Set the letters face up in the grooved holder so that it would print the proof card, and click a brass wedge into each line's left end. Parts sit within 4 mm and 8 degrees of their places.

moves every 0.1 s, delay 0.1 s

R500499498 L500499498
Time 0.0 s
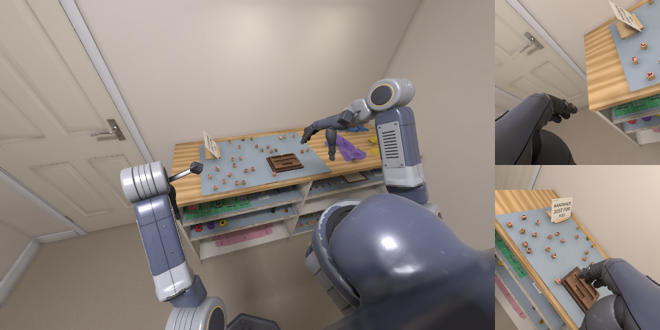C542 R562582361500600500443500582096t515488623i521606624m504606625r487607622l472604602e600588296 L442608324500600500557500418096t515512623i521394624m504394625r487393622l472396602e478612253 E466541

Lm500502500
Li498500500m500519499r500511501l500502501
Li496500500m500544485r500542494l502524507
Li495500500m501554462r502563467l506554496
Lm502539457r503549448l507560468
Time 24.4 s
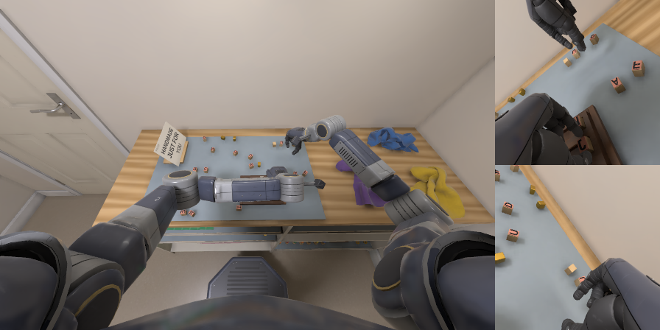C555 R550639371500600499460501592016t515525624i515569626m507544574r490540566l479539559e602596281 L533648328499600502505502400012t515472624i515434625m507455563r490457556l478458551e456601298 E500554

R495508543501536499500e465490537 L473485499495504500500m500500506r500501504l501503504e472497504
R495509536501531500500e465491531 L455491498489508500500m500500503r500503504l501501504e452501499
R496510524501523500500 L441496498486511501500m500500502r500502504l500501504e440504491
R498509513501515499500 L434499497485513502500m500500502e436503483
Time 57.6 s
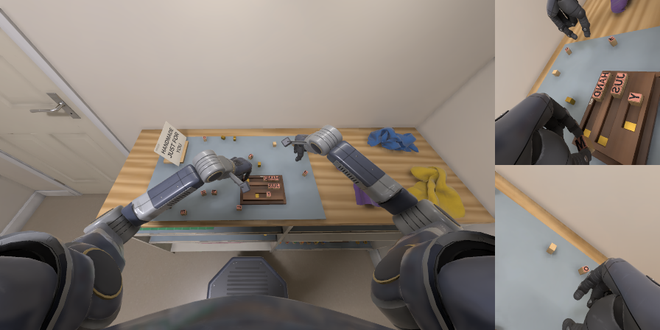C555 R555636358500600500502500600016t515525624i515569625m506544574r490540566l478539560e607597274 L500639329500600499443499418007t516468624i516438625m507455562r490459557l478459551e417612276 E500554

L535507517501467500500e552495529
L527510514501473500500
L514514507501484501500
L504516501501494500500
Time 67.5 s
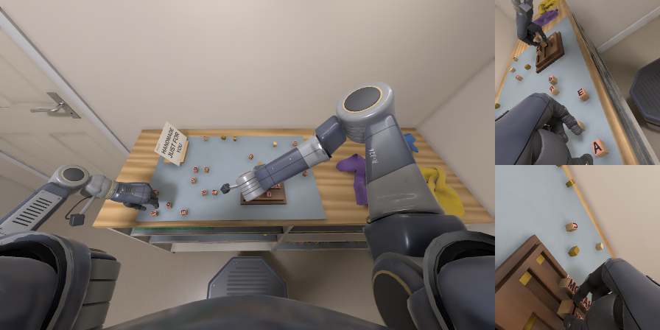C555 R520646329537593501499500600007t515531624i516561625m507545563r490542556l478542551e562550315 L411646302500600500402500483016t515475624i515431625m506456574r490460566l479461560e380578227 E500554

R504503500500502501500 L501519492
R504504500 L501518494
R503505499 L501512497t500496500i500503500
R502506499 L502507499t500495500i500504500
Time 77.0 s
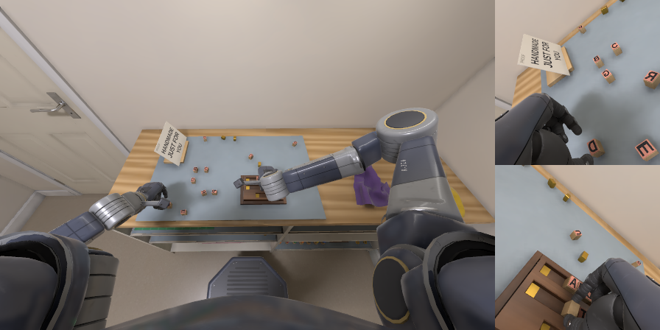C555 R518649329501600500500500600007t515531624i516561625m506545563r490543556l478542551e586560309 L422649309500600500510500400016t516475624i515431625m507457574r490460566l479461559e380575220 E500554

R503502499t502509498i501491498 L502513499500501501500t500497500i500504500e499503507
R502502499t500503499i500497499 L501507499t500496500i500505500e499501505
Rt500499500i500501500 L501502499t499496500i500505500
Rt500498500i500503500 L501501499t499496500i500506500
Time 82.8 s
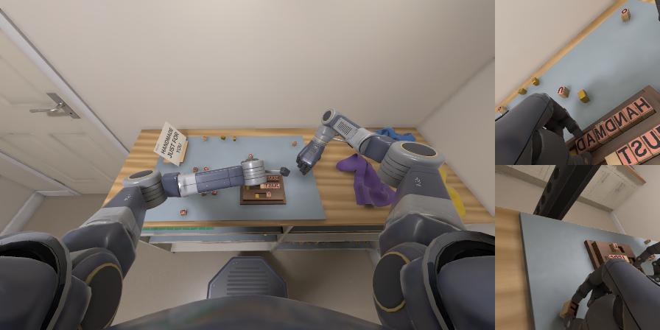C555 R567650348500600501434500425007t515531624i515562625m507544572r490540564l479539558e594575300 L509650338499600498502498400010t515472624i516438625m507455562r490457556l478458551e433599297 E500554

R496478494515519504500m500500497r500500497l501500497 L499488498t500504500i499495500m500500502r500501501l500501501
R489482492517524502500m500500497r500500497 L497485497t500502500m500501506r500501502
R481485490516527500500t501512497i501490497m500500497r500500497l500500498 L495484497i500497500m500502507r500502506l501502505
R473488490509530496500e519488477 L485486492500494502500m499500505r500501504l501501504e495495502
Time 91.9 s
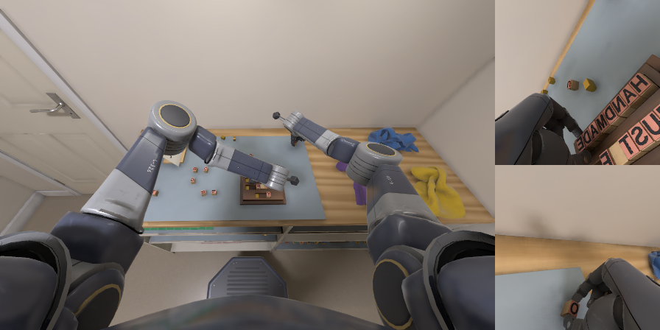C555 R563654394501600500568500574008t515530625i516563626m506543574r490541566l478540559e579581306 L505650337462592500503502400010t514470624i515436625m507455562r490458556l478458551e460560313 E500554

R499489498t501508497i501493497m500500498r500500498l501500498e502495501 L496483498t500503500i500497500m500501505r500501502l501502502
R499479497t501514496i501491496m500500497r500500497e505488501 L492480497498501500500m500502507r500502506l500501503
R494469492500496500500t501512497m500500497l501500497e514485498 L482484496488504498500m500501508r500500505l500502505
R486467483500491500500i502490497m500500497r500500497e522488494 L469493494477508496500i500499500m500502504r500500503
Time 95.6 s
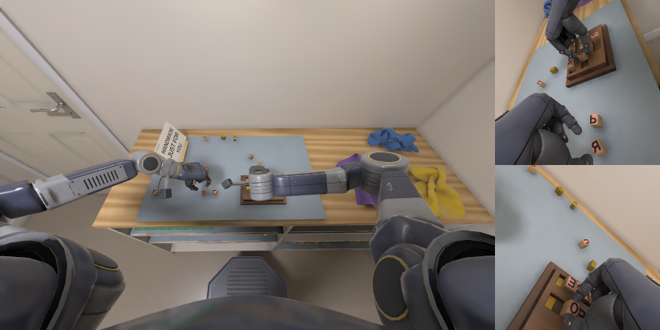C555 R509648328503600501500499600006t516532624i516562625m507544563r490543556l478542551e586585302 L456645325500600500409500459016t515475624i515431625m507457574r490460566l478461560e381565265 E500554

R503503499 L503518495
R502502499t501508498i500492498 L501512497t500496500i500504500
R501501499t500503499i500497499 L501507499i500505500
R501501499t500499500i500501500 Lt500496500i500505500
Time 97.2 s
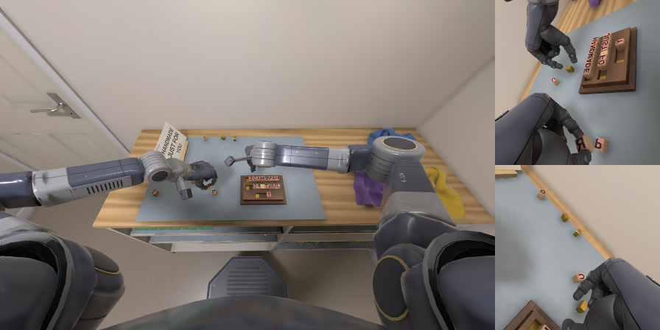C555 R505640348502600500477500597016t515525624i515568625m506544572r490541564l478540558e587575305 L466640324499600500424499435006t515469624i516439625m507456568r490460560l479460555e382560270 E500554

R492495536500486501500m500500502r500499501l501500501e493491506 L536496504500476500500
R491495541500484501500e489491507 L548498505501470500500m500500497r500499498l500499498
R494495536500487502500e487494507 L554500506501467500500
R496496525500491502500l500499501e489498505 L555501507501466500500m500499498r499499498l500499498
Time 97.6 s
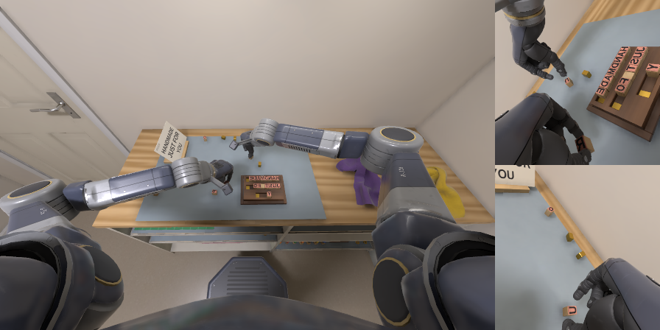C555 R502638365501600500456501590016t515525624i515569625m506543574r490540566l479540559e584570308 L484639326500600499455500411006t515469624i516439625m507456565r490459558l478459553e393583279 E500554

R499498513501495501500e493500503 L549504505501469500500
R500499503501498500500 L541509502500473501500
L526514499500482501500m500500499r500498499
R500499498 L510517498501493500500
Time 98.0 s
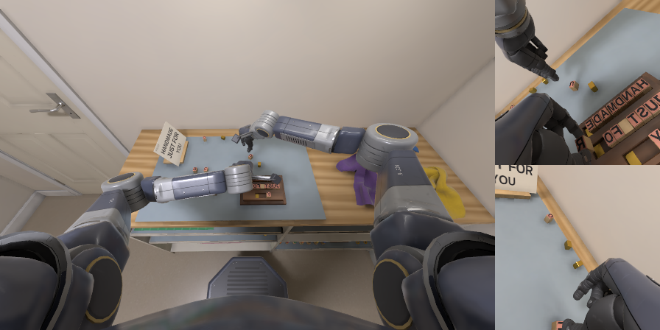C555 R500637370500600500450500586016t515525624i515569625m506543574r490540566l478539560e581569308 L503642328500600499498499400007t515469624i516439625m507455563r490458556l478458551e422598294 E500554

L500512499
hold
hold
L501500499
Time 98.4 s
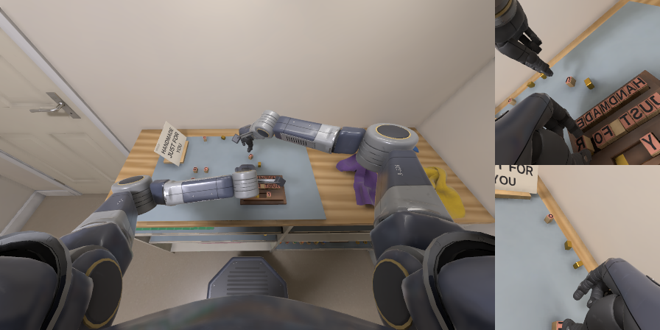C555 R501637370500600500450500586016t515525624i515569625m506543574r490540566l478539560e581569309 L505646328500600500501500400007t515469624i516439625m507455563r490457556l478458551e427601293 E500554

hold
hold
L500499499
R499500498
hold
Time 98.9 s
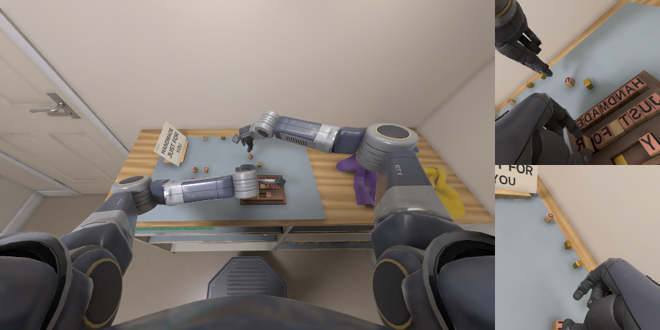C555 R501637370500600500450500587016t515525624i515569625m506543574r490540566l478539560e581569309 L505646328500600500501500400007t515469624i516439625m507455563r490457556l478458551e426601293 E500554

hold
R508499495 L501501499500499500500
R517498491 L502503499500499501500
R528498487 L502505499500499501500
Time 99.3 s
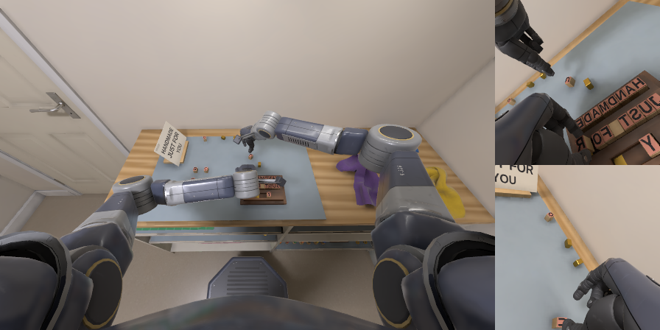C555 R503637369500600500450500587016t515525624i515569625m506543574r490540566l478539560e583569308 L505646328500600500501500400007t515469624i516439625m507455563r490457556l478458551e427601293 E500554

R536498483e533498483 L501505499
R544498480e539496477 L501505499
R549498478e541495472 L501505499
R551499477e541495467 L502504499
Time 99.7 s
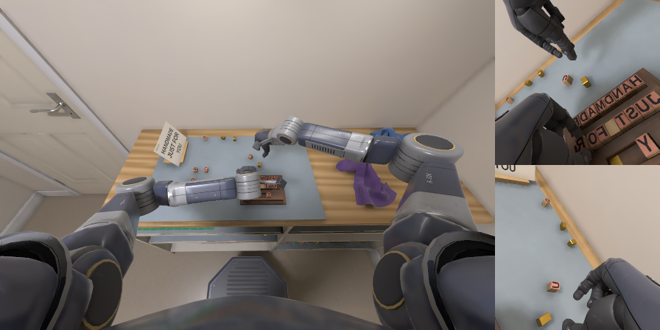C555 R520637362500600500450500587016t515525624i515569625m506543574r490540566l478539560e597569300 L505649328499600500502500400007t515469624i516439625m507455563r490457556l478458551e428602293 E500554

R550498478e537494465 Lt501492498i501508498
R545498480e530494467 L500501499t500497499i500503499
R537499483e523493472 Lt500501500i500499500
R526499487e515494480 Lt500502500i500498500
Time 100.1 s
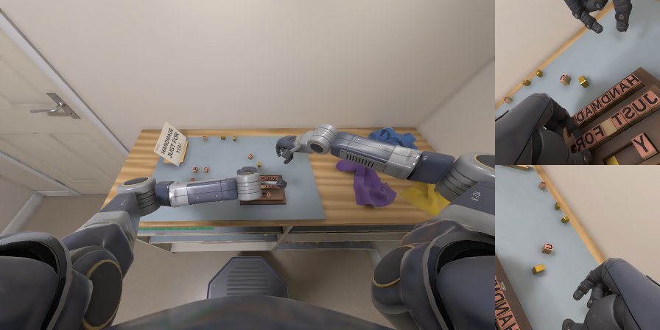C555 R541636353500600500450500587016t515525624i515569625m506543574r490540566l478539560e614566285 L506650328499600500502500400008t515470624i515438626m507455563r490457556l478458551e428602293 E500554

R516499492e509497487 L499499499t500503500i500497500
R508499496 L499494500t500503500i500497500
L499489500t500503500i500496500m500500502r500501501l500501501
L498484501t500503500i500496500m500501506r500501502e498492506
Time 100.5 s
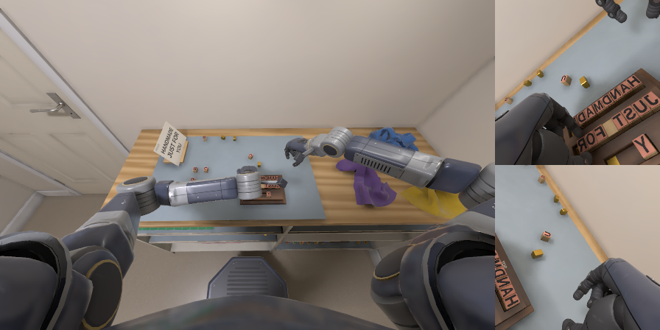C555 R548636350500600500450500587016t515525624i515569625m506543574r490540566l478539560e619564278 L506648328499600500502500400013t515473624i515435626m507455563r490457556l478458551e428602294 E500554

L494481505r500502506l501502505e496490506
L483485517500499500500m499500506r500501504l501501504e488491502
L473491530500497500500m499500506r500501506e480491498
L464496540500495500500r500501505l501501503e477490496
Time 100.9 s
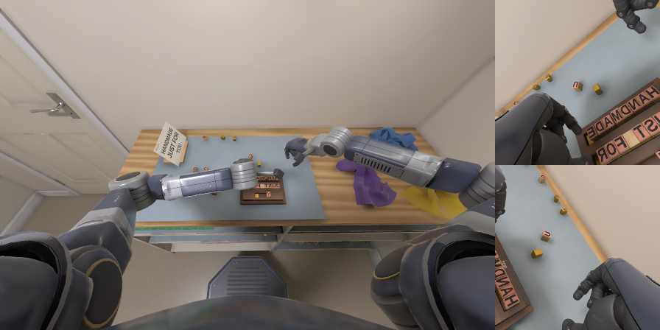C555 R548636350500600500450500587016t515525624i515569625m506543574r490540566l478539560e619564278 L501642334499600500503500400016t515475624i515431626m506456570r490459561l479460555e425599295 E500554

L459498546500495500500e477490495
L457499548500495499500m500500501r500500502l500501502e480491496
L458499548500494499500m500500501r500500501l500500502e485491498
L458499547501494500500e490490500
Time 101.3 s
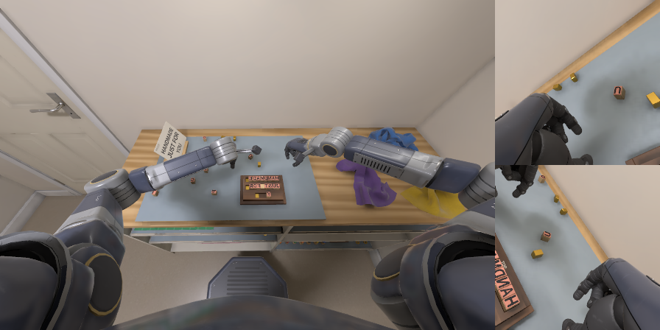C555 R548636350500600500450500587016t515525624i515569625m506543574r490540566l478539560e619564278 L483641355500600499511499401016t515475624i516431626m506457573r490460565l479462558e416594293 E500554

L458499547501495500500e493489503
L458499548501495500500e497488506
L458499548501495500500
L459500547501494500500
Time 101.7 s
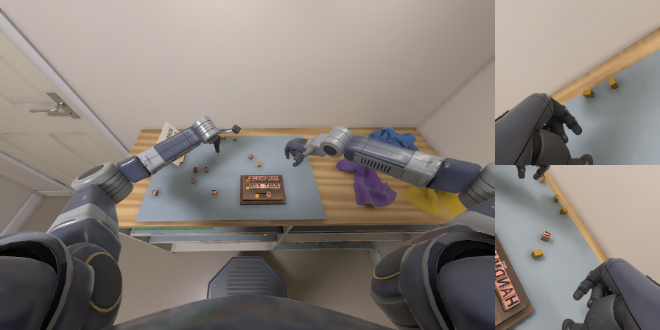C555 R548636350500600500450500587016t515525624i515569625m506543574r490540566l478539560e619565278 L464641377500600499520500402016t515475624i516431626m506457574r490460566l479461559e413589294 E500554

L460500546501494500500
L464502541501495500500
L471504534501496500500
L480508522
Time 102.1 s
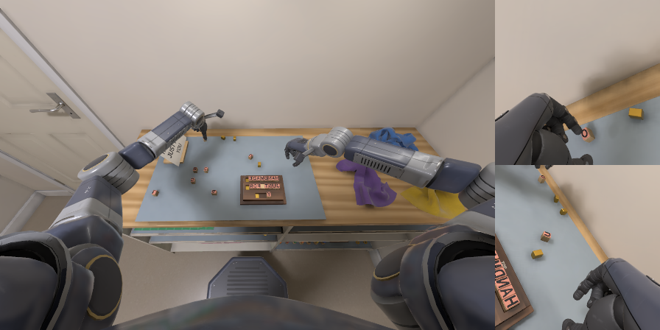C555 R548636350500600500450500587016t515525624i515569625m506543574r490540566l478539560e619564278 L447642396500600499528499404016t515475624i516431626m506457574r490460566l479461559e417585299 E500554

L488509512501499501500
L496506505
L500502500500499500500
hold
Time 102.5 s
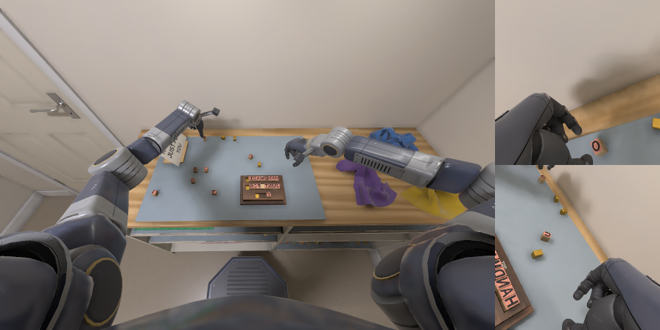C555 R548636350500600500450500587016t515525624i515569625m506543574r490540566l478539560e619564278 L443645402500600500529500404016t515475624i516431626m506457574r490460566l479461559e422584302 E500554

hold
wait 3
L499499498
R499499499
hold
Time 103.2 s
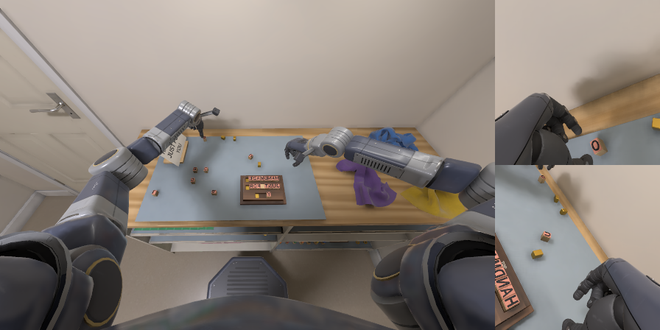C555 R548636350500600500450500587016t515525624i515569625m506543574r490540566l478539560e619564278 L443645401500600500530500405016t515475624i516431626m506457574r490460566l479461559e422584302 E500554

hold
hold
R509500499 L503509500e508499504
R519500499 L506518502
R529499499 L505518501
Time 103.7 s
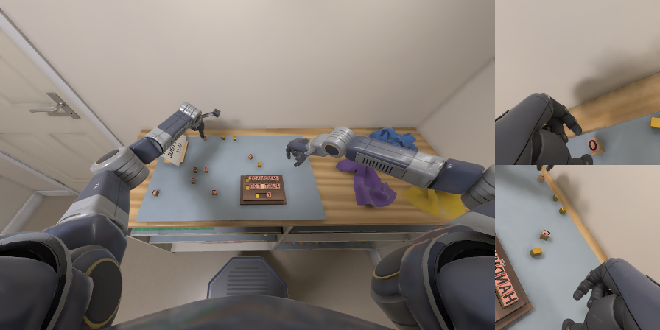C555 R549636350500600500450500587016t515525624i515569625m506543574r490540566l478539560e620564277 L443647402500600500530500405016t515475624i516431626m506457574r490460566l479461559e423584303 E500554

R535499499 L502512499501499500500t500496500i499504500
R530499498 L500506498t500495500i499505500
R520499498e504498491 L499503498i500506500
R509500499 Lt500496500i501506500
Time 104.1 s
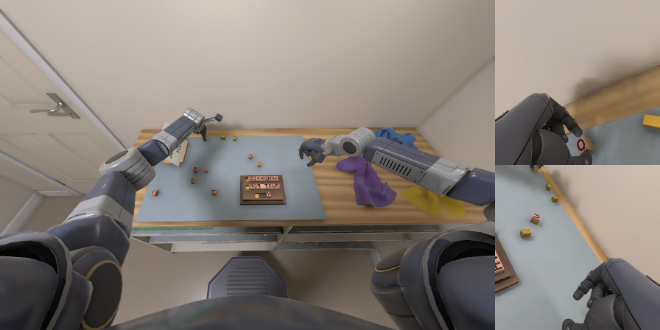C555 R564636350500600500450500587016t515525624i515569625m506543574r490540566l478539560e623563269 L444653402500600500531500405011t515472624i515435626m506457574r490460566l479461559e426586303 E500554

Lt500496500i501506500
L500500499t500501500i500503500
R499499499 L500498498t501496499i501505498m500500499
L500489498t501491498i501509497m500500497r500500497l500499498
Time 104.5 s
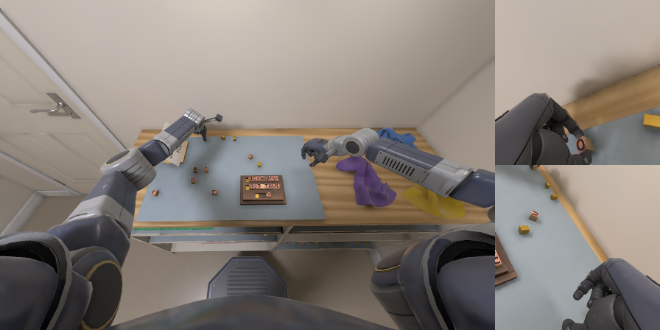C555 R565636350500600500450500587016t515525624i515569625m506543574r490540566l478539560e624563268 L444654402500600500531500405009t515471625i515438626m506457574r490460566l479461559e427586303 E500554

L500478497t501487496i501510496l501500497
L507468490500502500500m500500497r500500497l501500497
L517465479500504500500t501487497i502511497m500500497r500500497l501499497
L529476464500504500500t501488497m500500497r500500497l501500498e479500490
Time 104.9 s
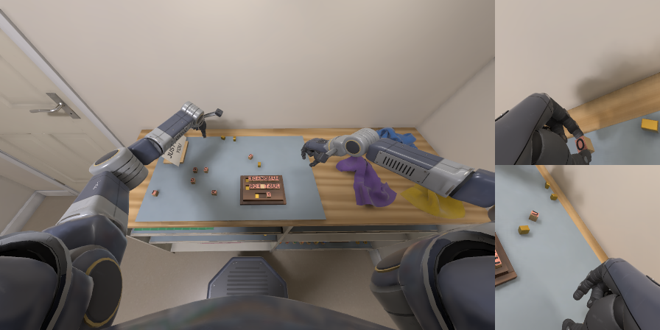C555 R565636350500600500450500587016t515525624i515569625m506543574r490540566l478539560e624563267 L446646401500600500529500404006t515469624i515439625m506456571r490460563l479461557e422584302 E500554

L541490451499505500500t501489497m500500497r500500497l500500498e483505489
L546497446499505500500i502512496m500500497r500500497l500500498
L547499445499505500500
L547501445499505500500m500500497r500499498l500499498e502512494
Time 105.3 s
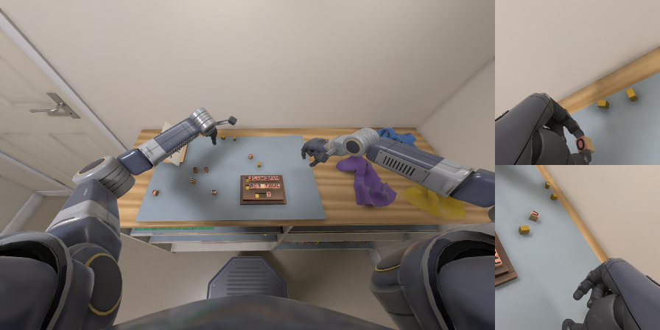C555 R565636350500600500450500587016t515525624i515569625m506543574r490540566l478539560e624563268 L462638382500600501522501403006t515469624i516439626m506456567r490460559l479461554e414586297 E500554

L547501445499505500500e507510498
L547501445499506500500m500500497r499499498e512510501
L548501445499506500500e517510503
L547501446499505500500t502488497m500499498r500499499l500499499e522509506
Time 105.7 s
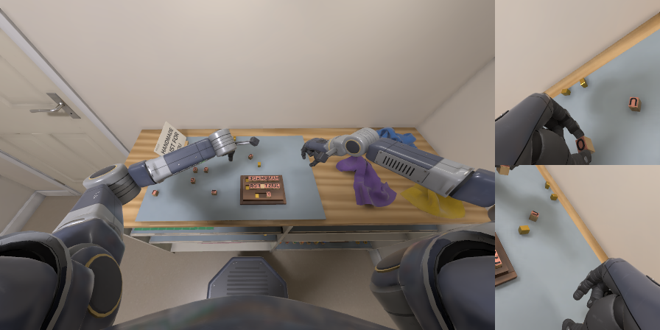C555 R565636350500600500450500587016t515525624i515569625m506543574r490540566l478539560e624563268 L486639356499600501513501401007t515470624i516440626m506456564r490459557l479460552e416592296 E500554

L546500446500505500500e527509507
L546500446500505500500e532509507
L545501447499505499500r499498499e536508507
L539505453499505499500
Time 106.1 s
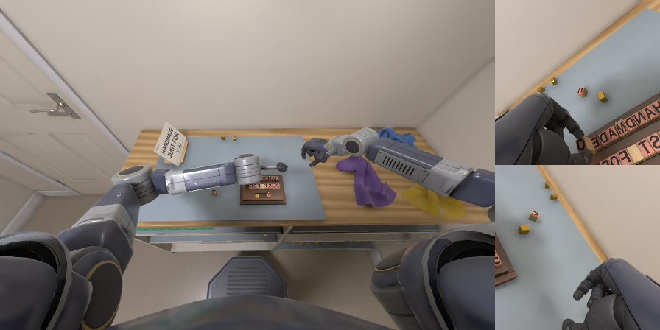C555 R565636351500600500450500587016t515525624i515569625m506543574r490540566l478539560e624563268 L507639332500600501506501400007t515470624i516440626m506455562r490458556l478459551e428596298 E500554

L531509463500504500500
L517515479
L505518492499501500500
L500511498
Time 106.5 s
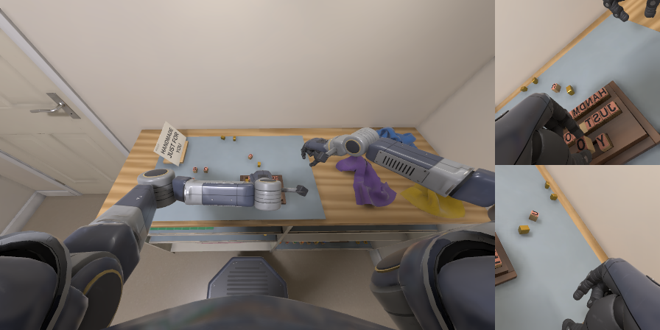C555 R565636351500600500450500587016t515525624i515569625m506543574r490540566l478539560e623563268 L518644319500600500501500400007t515470624i516440626m506455562r490457556l478459551e440600299 E500554

L498503500
hold
hold
L501501499500499500500
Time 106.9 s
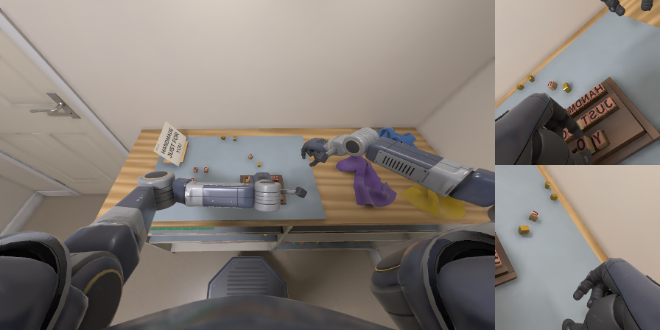C555 R565636351500600500450500587016t515525624i515569625m506543574r490540566l478539560e624563268 L518646319500600500501500400007t515470624i516440626m506455562r490457556l478459551e440601298 E500554

L501502500500498501500
L500504500
L500505500e501498501
L500505499
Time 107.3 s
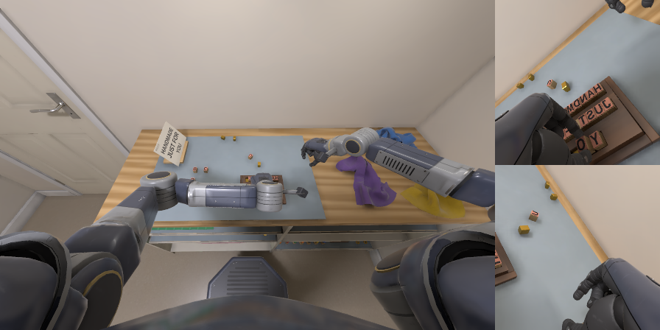C555 R565636351500600500450500587016t515525624i515569625m506543574r490540566l478539560e624563268 L519647319499600499503500400007t515470624i516440626m506455562r490457556l478459551e441601298 E500554

L500505499
L501504499
L501502499t501491498i501508498
Lt500497499i500503499
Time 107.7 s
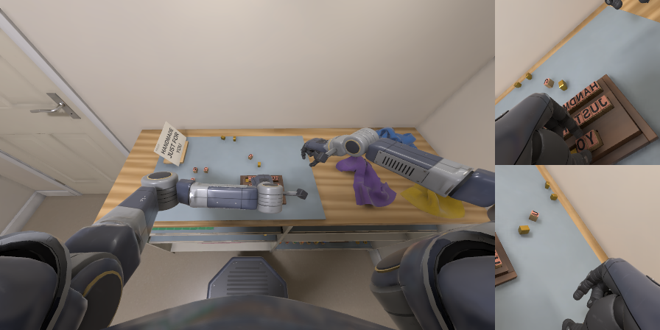C555 R565636351500600500450500587016t515525624i515569625m506543574r490540566l478539560e624563268 L519650319499600499503500400007t515470624i516440626m506455562r490457556l478459551e442602298 E500554

L499500499t500501500i500499500
Lt500502500i500498500
L499499499t500503500i500497500
L499494499t500503500i500496500
L499489499t500503500i500496500m500500501
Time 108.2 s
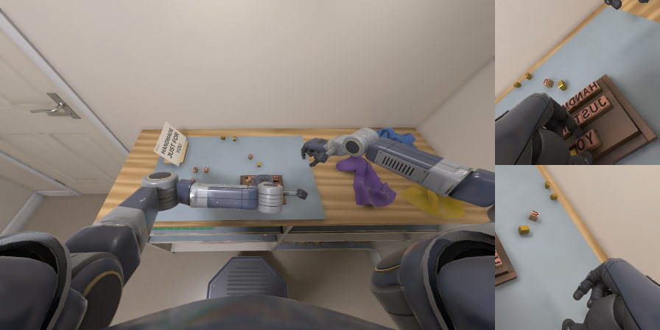C555 R565636351500600500450500587016t515525624i515569625m506543574r490540566l478539560e624563268 L519650319499600499503500400011t515472624i516437626m506455562r490457556l478459551e442602298 E500554

L499484502i499495500m500501505r500501502l501502503
L497482507500501500500m500501506r500502506l501502505
L492485523500507500500m500500506r500501504l500501504e485487508
L487491541500513500500m500499504r500501507l500500502e473483508
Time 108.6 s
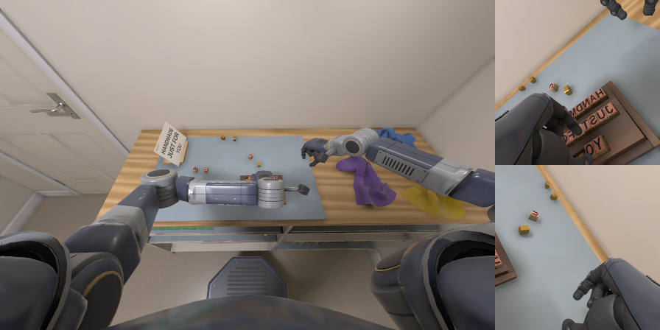C555 R565636351500600500450500587016t515525624i515569625m506543574r490540566l478539560e624563268 L519644321499600499502500400016t515475624i515431626m506456567r490458559l479460554e442600299 E500554

L483496554500518499500m500499504l500500502e467482504
L482499560500521499500m500500502r500501503e468481502
L481500563500523499500m500500502r500500502l500500502e475481503
L481500562501523499500m500500502e484482505
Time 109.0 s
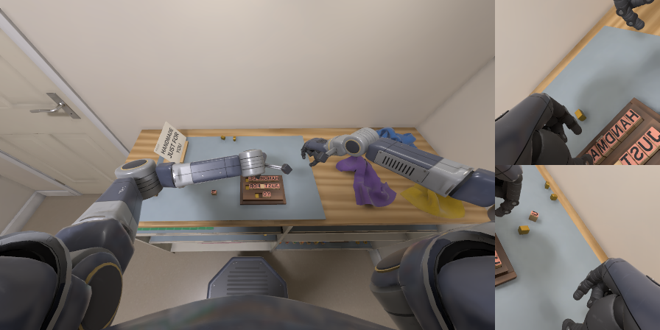C555 R565636351500600500450500587016t515525624i515569625m506543574r490540566l478539560e624563268 L513642343499600499476499403017t515475624i515431626m506455571r490459565l478461557e429592301 E500554

L483501555501520499500r500500501l501500502e493485505
L486503546501516499500m500500501e501489505
L491507532501512499500m500501501
L494509519501508499500
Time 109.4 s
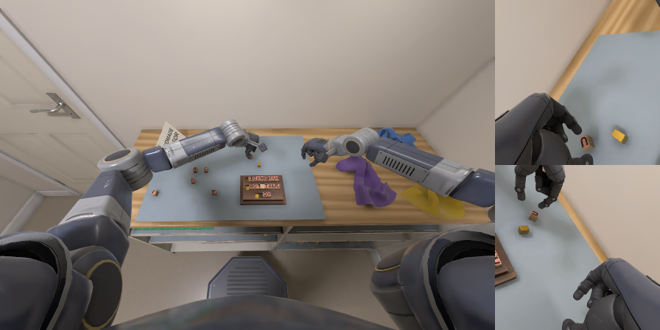C555 R565636350500600500450500587016t515525624i515569625m506543574r490540566l478539560e624563268 L506643368499600499448499414017t515475624i515431626m506456573r490460566l479461559e425585304 E500554

L497506508
hold
hold
L499500498
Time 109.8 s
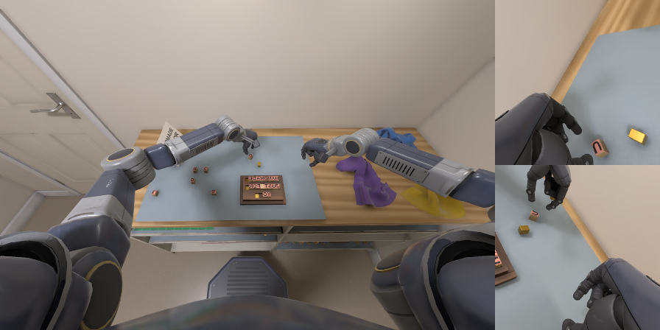C555 R565636350500600500450500587016t515525624i515569625m506543574r490540566l478539560e624563268 L504645373500600500442500418016t515475624i515431626m507457574r490460566l479461559e427585304 E500554

hold
hold
hold
L499500498500501500500
hold
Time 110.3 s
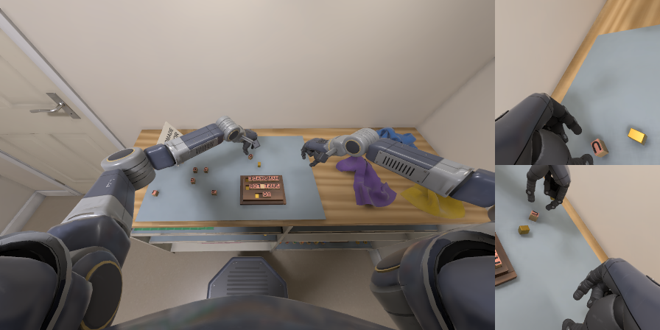C555 R565636350500600500450500587016t515525624i515569625m506543574r490540566l478539560e624563268 L504646373500600500442500418016t515475624i515431626m507457574r490460566l479461559e427585304 E500554

hold
hold
L502509497
L504518495
L503518496
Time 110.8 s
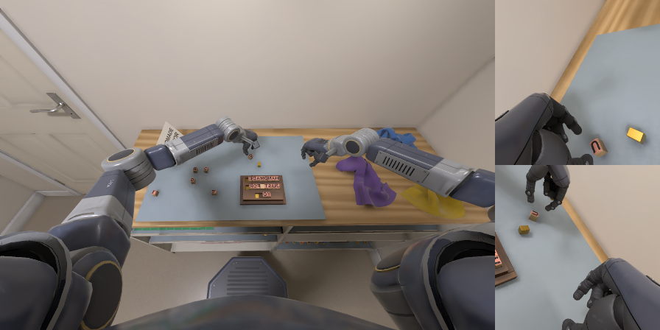C555 R565636350500600500450500587016t515525624i515569625m506543574r490540566l478539560e624563268 L505647373500600500442500419016t515475624i515431626m507457574r490460566l479461559e427586304 E500554

L500513498t500496500i500505500
L500507499t500495500i500506500
L499502499t500495500i500506500
L499500499t500495500i500507500
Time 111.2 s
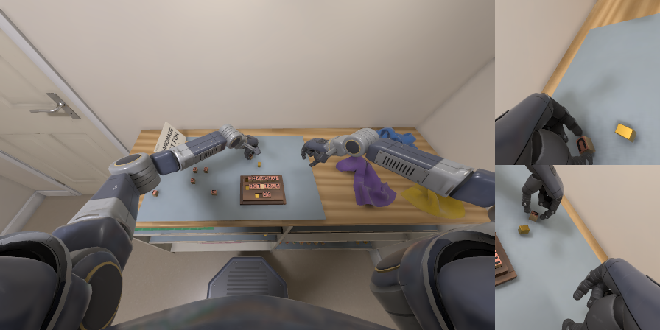C555 R565636350500600500450500587016t515525624i515569625m506543574r490540566l478539560e624563268 L506654372500600500442500419012t515472624i515434626m507457574r490460566l479461559e429589303 E500554

Lt500496500i501507500
L499500498t500498499i501504499
L499498498t500493498i501507497m500500499r500500498l500500499
L499490498t501489496i501510496m500500497r500500497l500500497
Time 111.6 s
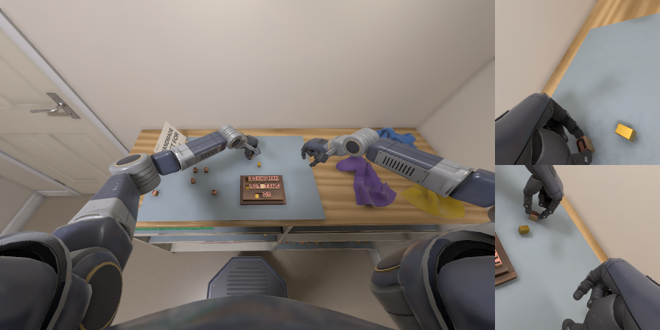C555 R565636350500600500450500587016t515525624i515569625m506543574r490540566l478539560e624563268 L506654372500600500442500419008t515470625i516439626m507457574r490460566l479461559e429589303 E500554

L499480499500502500500t501487496i501511496r500500497e497489505
L499475498500511500500m500500497r500500497l501499498
L500475494500522500500m500500497r500500497l501499498
L501478485500530500500m500500497r500500497l501499498
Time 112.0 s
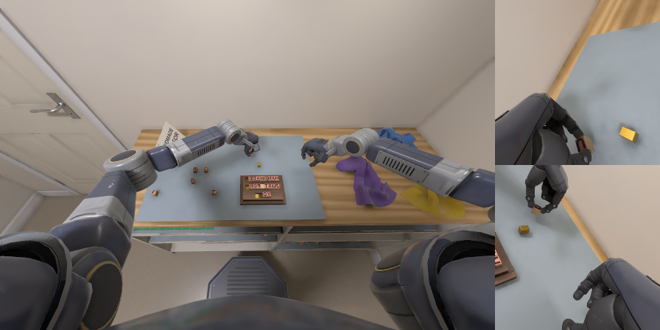C555 R565636350500600500450500587016t515525624i515569625m506543574r490540566l478539560e624563268 L506648372500600500439500421006t515469624i515439625m507456571r490460563l478460556e427586304 E500554

L502483476499536500500
L503489470500538500500m500500497r500499497l500500498
L504494468501538500500e503503500
L504497468506537500500m500500497r500499497l500500498e500503499
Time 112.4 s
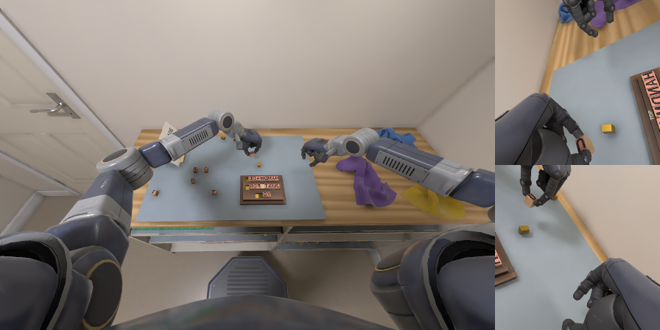C555 R565636350500600500450500587016t515525624i515569625m506543574r490540566l478539560e624563268 L507640363499600500406500465006t515469624i515439625m507456568r490459560l479459554e425585303 E500554

L504499468512536500500e495505496
L503501468516534499500m500500497r500499498l500499498e491509491
L501500469518533496500e488512488
L500500470518533493500e487515485
